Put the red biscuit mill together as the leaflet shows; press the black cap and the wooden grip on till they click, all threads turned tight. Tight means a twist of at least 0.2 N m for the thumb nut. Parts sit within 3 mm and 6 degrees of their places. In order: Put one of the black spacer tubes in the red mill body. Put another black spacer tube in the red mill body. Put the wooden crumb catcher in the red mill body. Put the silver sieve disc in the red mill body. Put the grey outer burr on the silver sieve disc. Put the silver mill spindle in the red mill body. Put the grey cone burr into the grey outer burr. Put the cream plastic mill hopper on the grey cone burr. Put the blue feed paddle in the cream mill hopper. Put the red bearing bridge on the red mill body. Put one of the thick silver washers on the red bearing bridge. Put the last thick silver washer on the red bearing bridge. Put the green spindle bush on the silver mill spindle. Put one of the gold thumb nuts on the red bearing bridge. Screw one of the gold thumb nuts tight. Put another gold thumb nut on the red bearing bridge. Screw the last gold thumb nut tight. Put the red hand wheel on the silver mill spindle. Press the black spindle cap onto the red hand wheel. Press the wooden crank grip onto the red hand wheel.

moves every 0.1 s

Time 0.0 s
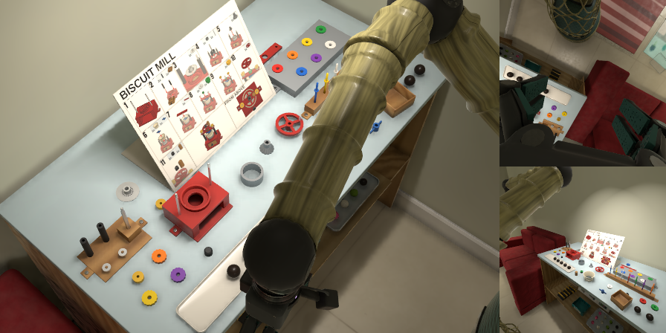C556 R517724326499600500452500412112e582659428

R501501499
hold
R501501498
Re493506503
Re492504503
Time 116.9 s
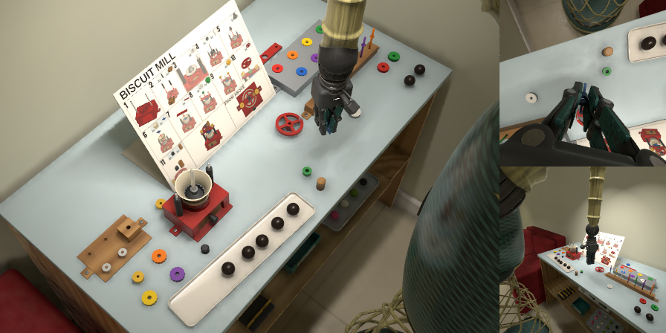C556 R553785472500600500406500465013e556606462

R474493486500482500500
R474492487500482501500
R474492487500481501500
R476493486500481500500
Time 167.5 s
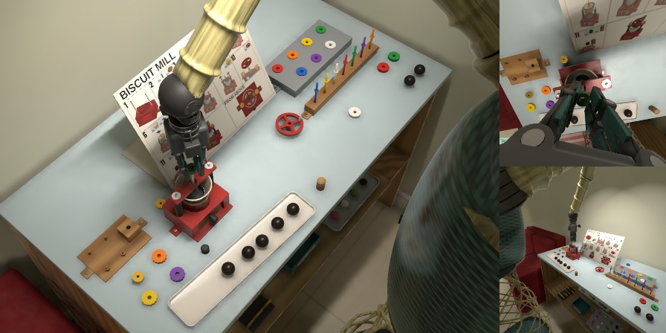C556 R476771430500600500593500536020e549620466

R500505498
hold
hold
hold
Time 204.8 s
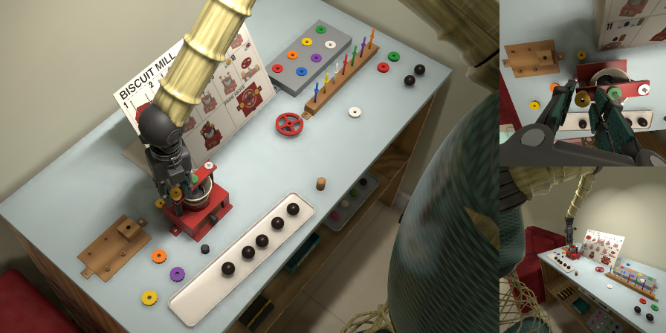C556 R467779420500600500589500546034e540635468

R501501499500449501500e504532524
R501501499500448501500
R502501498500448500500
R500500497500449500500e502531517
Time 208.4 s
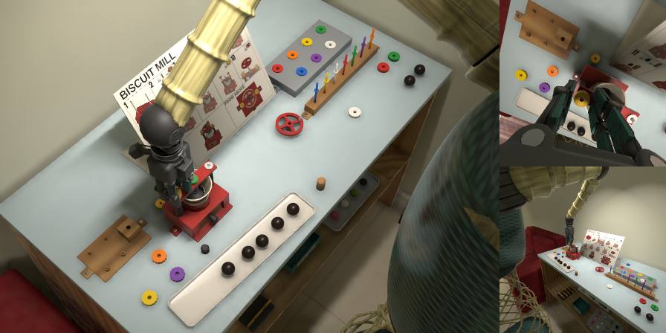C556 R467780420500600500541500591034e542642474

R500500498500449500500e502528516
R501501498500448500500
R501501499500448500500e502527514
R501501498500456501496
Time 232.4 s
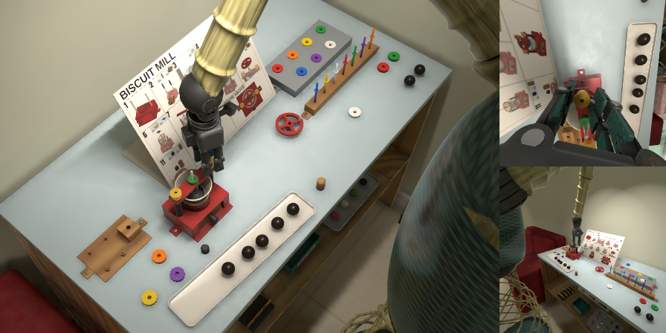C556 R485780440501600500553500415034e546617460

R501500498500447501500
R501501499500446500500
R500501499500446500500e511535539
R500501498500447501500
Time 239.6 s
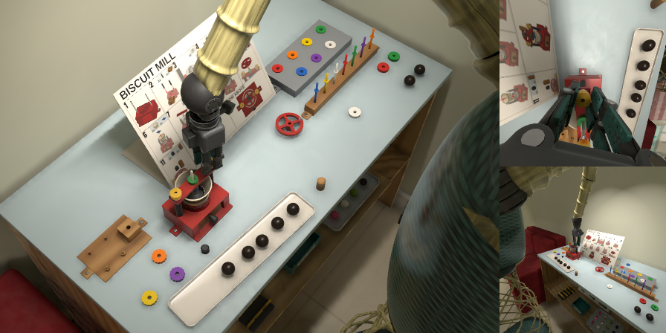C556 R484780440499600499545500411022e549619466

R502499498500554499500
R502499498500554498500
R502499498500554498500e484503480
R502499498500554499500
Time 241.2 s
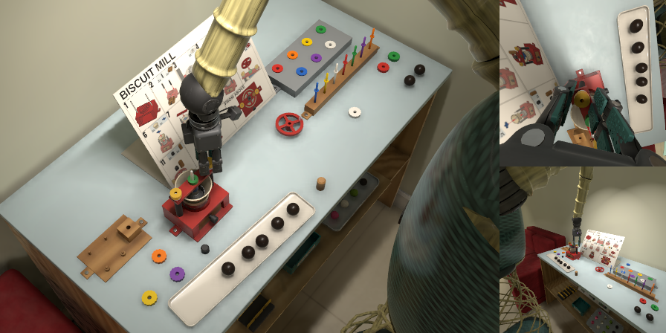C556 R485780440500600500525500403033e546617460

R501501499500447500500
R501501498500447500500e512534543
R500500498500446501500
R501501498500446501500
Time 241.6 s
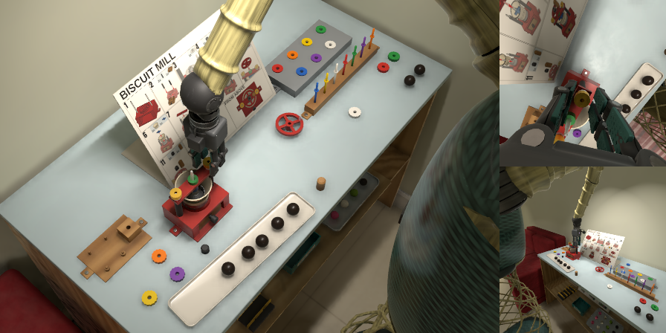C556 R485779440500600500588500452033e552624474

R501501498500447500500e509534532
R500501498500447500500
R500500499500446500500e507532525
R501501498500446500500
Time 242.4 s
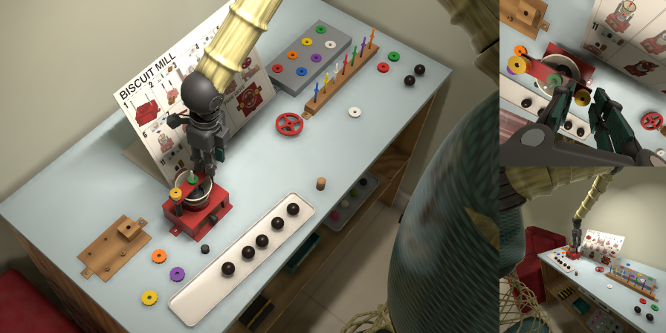C556 R485779440500600500545500589033e561639491

R500500498500452500496e501524511
R500501498500483500500
R500501498500524500486e493507498
R500500498501546500500
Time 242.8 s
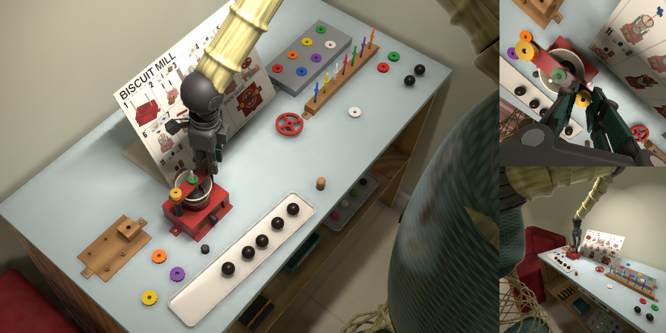C556 R485780440500600499524501597024e561641492

R501499498501551500500e489500491
R501499498500553500500
R501499498500554500500e489497489
R501499499501554500500
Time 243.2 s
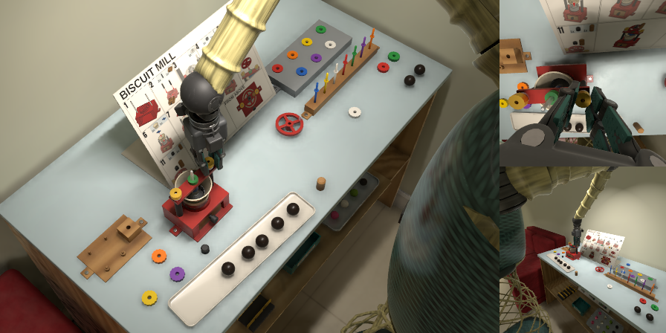C556 R484780440500600499586501552022e558635487

R501499498501554500500e488496488
R501499499501554499500
R502499499500554499500
R502499499500554499500e485495482
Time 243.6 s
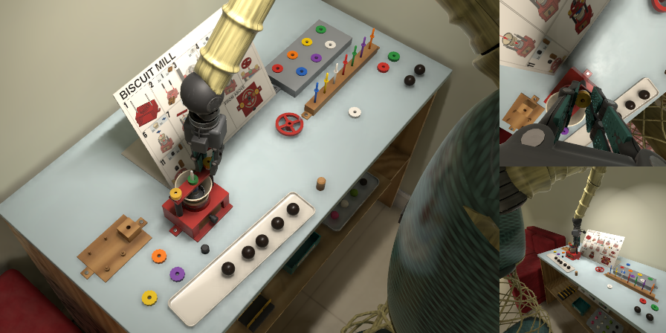C556 R484780440499600499593500464022e554628478

R502498498501554499500e485495481
R502498498501554499500
R502498498501555499500
R502498498501554499500e483497477
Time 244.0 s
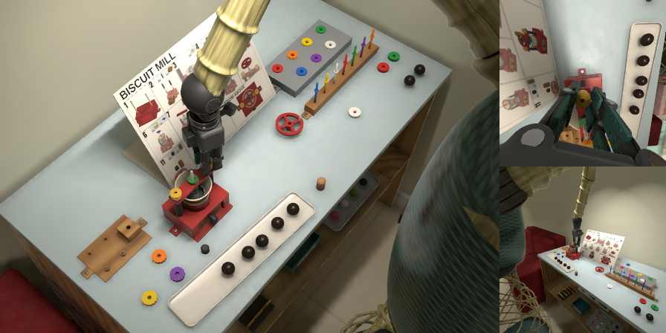C556 R484780440499600499547500412022e548619465

R501498498500554499500
R502498498500554499500
R502498498500554499500
R501498498500554499500
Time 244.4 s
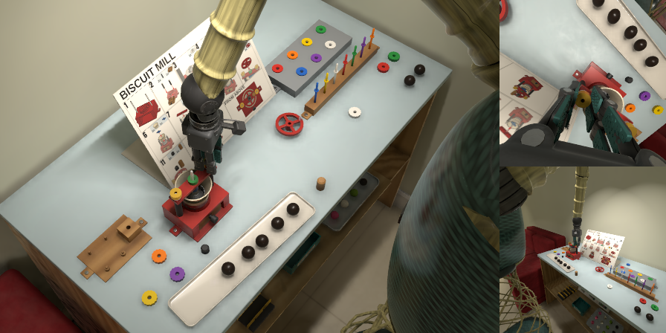C556 R485780440499600500459500409022e542613450

R501498498500554499500e487505483
R501497498500540499500
R501497498500518499500
hold
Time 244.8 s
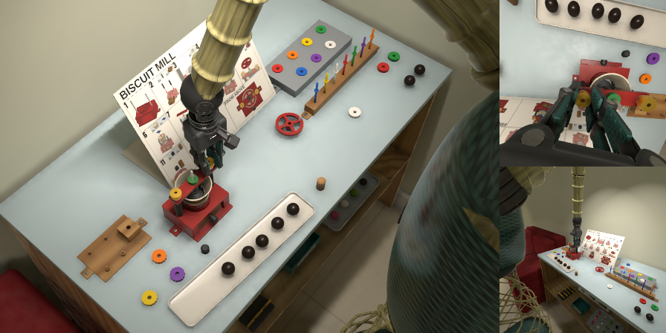C556 R485780440500600500422500437022e539611441

hold
R501497498500477500512
R501498497500455500500
R502498498501446500500
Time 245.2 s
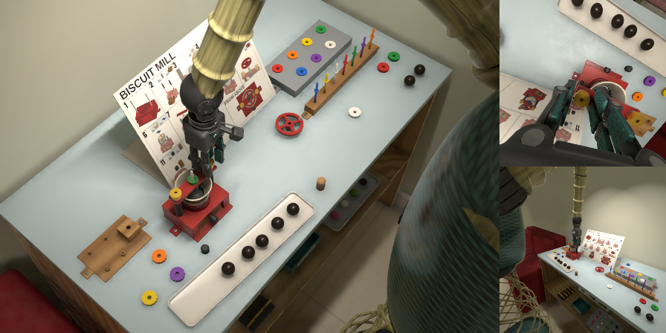C556 R485779440500600500455500411034e541612446

R502500499501445500500e510526548
R500501499500446499500
R500501499500447500500
R501502499500447500500
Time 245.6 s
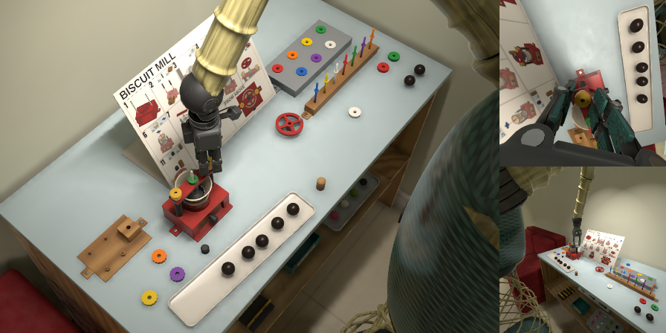C556 R485780440500600500535500406034e547617462

R501500498500446500500e512534542
R501500498500446500500
R501501498500446501500e511534537
R501501498500446501500
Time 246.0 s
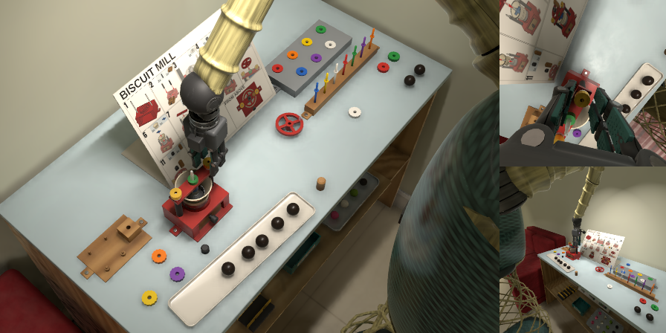C556 R485779440500600500592500461034e553625475

R501501498500447500500e508534530
R500501498500447500500
R500501498500446500500e506532524
R501500498500447501500
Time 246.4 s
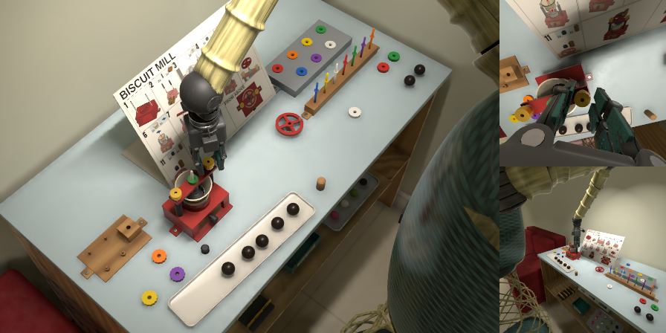C556 R485779440500600500595500530034e558633485

R501501498500449501500e505528518
R501500498500449501500
R501501498500449500500e502527514
R500501498500449500500
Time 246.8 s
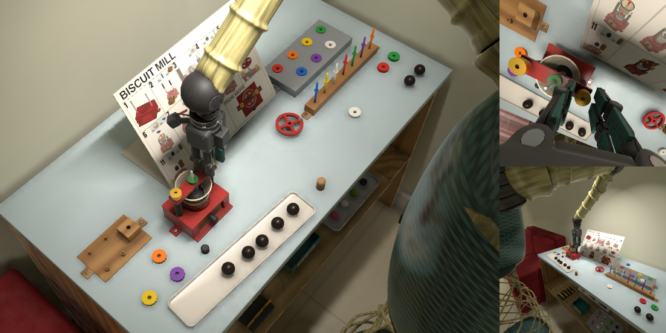C556 R485779440500600499539501592034e561640491

R500501499501450500496e501524511
R501500498500479500500
R501500498500520500484
R500500498500545500500e490500493
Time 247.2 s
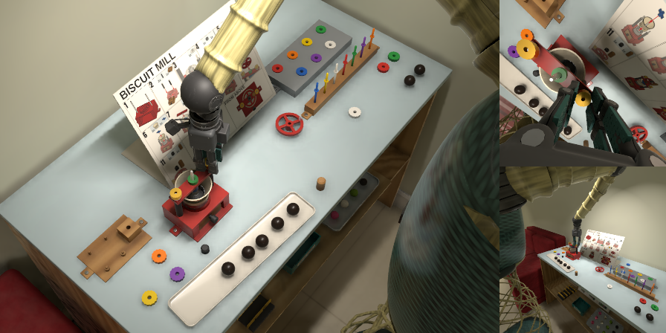C556 R485780440500600499531501595023e562642492

R500500498501552500500e490500493
R501500498501552500500
R501500499501552500500e488498489
R501500499500553500493
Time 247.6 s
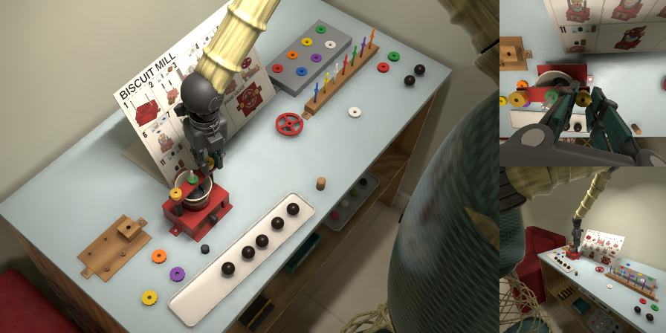C556 R484780440499600500589501546023e559636488

R501500499500553499504e488497488
R501500499501554499500e486496486
R501500499501554499500
R502499499501554499500e485495483
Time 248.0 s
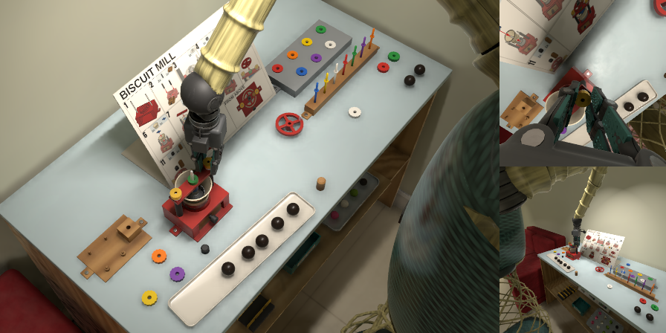C556 R484780440499600499595500468023e555629480

R502499499501554499500
R502499499501554499500
R502499498500554499500e484497479
R502499498500555499500
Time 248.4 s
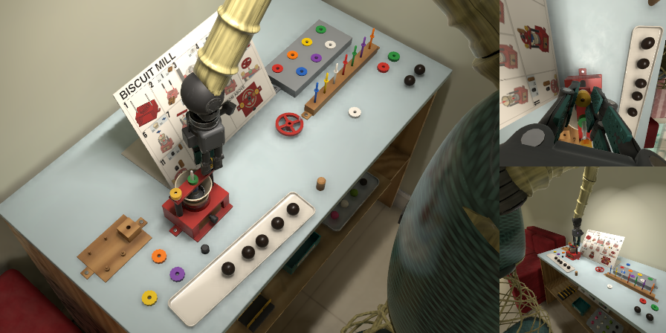C556 R484780440499600500551500414023e550621468

R502499498500555499500e484499479
R502499498500554499500
R502499498500554499500
R501499498500554499500e484503480
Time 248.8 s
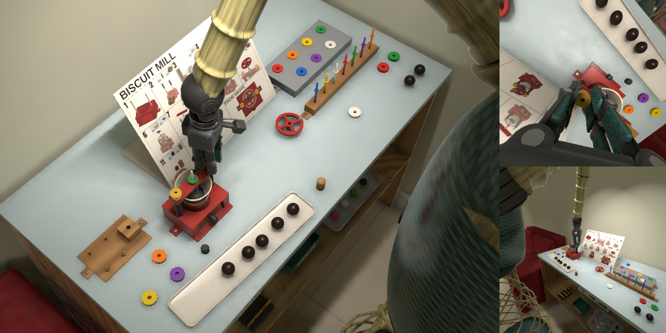C556 R485780440499600500462500407023e543614453

R501499498500554499500
R501499498500544499500
R501499498500522499500
R501498498500506499500
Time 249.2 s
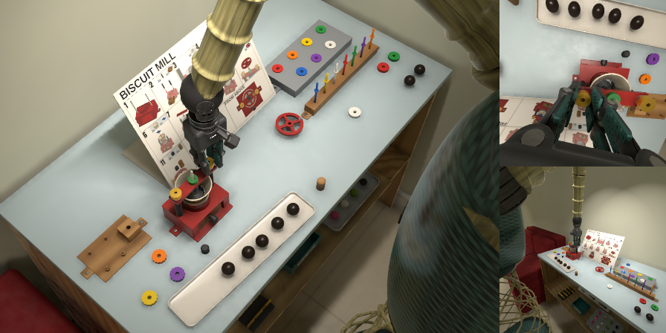C556 R485780440500600500422500437022e540611443

hold
hold
hold
R501499497500477500511
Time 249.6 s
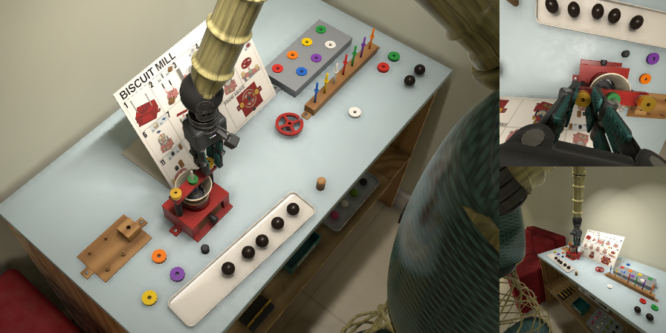C556 R485780440500600500425500434022e540611443

R501499497500455500500e508520540
R502499498501446500500
R501500499501446500500e511527548
R500501498500446500500
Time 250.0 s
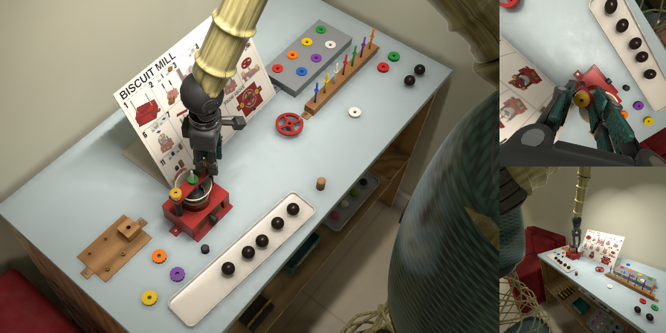C556 R485779440500600500495500400034e544615455

R500501499500446500500
R501501499500446500500
R501501498500447500500e512534541
R501500498500447501500
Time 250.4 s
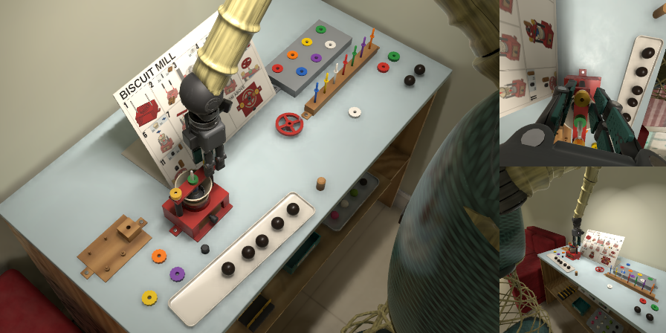C556 R485780440500600500569500427034e551622470

R501501499500446501500e511534535
R500501499500446500500
R501501498500447500500e508533529
R500500498500447500500
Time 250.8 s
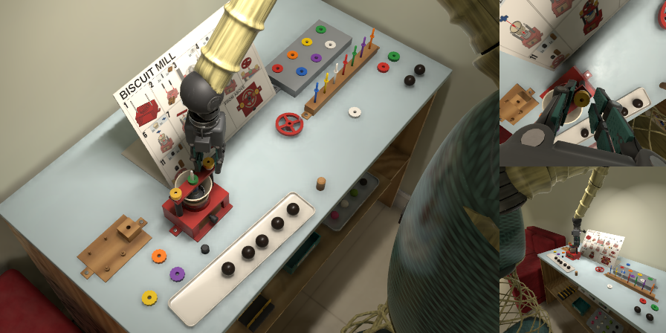C556 R485779440500600500600500500034e556630482

R501501498500446500500e506531523
R501501498500447501500
R501501498500448501500e504528517
R500500498500449500500
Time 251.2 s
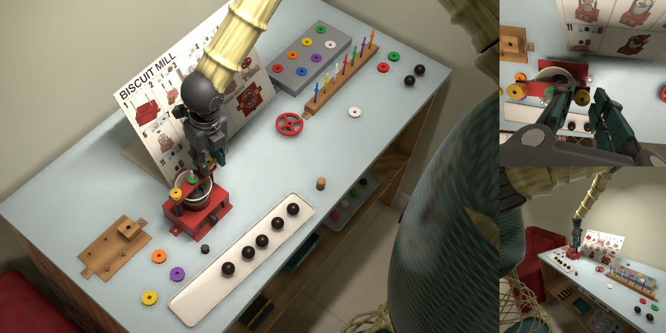C556 R485779440500600500570500571034e560637489

R501501498500449500500e503526514
R500500498500449501500
R501501498500450501496e501524511
R501500498500479500500
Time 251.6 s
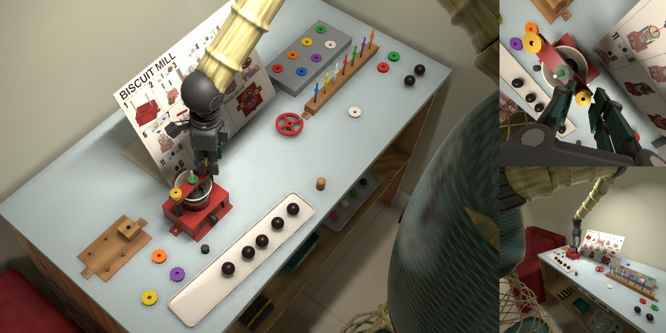C556 R485779440500600499507501600030e563643494

R500501499500520500482e493508498
R499500498501545500500e490502493
R501500498501552499500
R501500498500552500500e490500492
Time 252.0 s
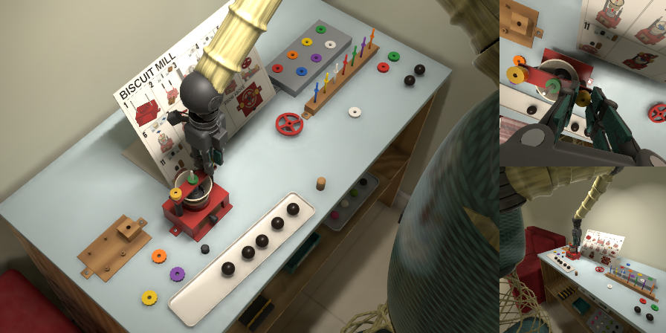C556 R484780440500600500565500576023e561640491

R501500498500552500500
R501500499500553500500e488498489
R502500499500554500504
R502500499500554499500e487497487
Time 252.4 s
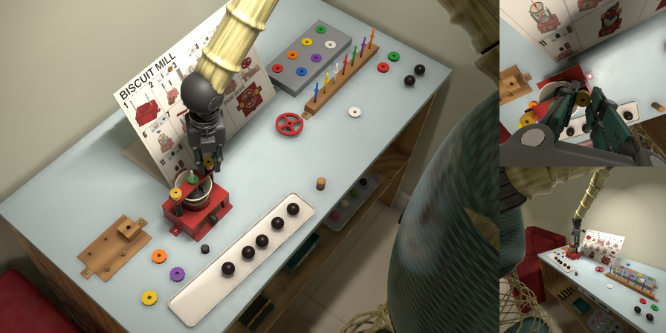C556 R484780440499600499600501507022e558633485

R502500499501554499500e487498487
R502500498501554499500
R502500498501554499500
R502500498501554499500e484496481
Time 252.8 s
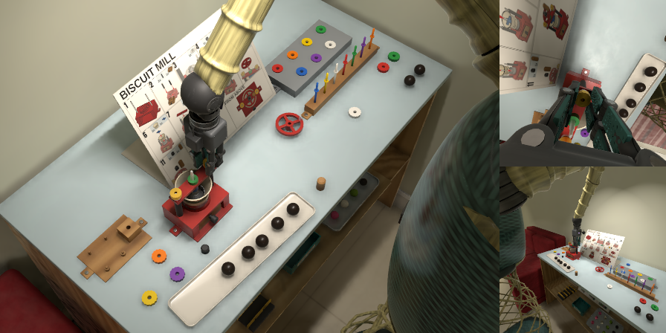C556 R484780440499600500581500441022e553626476

R502499498500554499500
R502499498500554499500
R502499498500554499500e483497478
R502499498500554499500
